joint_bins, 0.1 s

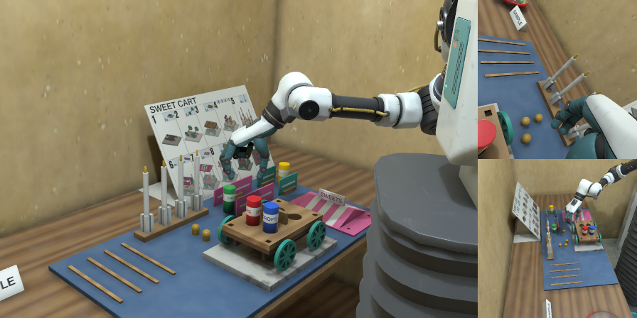R joints -13 51 119 39 -60 17, 406 -378 178, 0 0 -100, 99 13 0, 50, tips 15 14 124, 24 79 125, 6 79 125, -10 40 66, -22 39 59. Torso joints 448. Base. Camera 219 711 617, 17 -92 -34, -98 -20 3

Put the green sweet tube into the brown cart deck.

136 124 113 126 129 128 133 128 128 128 128 128 128 128 128 128 128 128 128 128 128 128 128 128 128 128
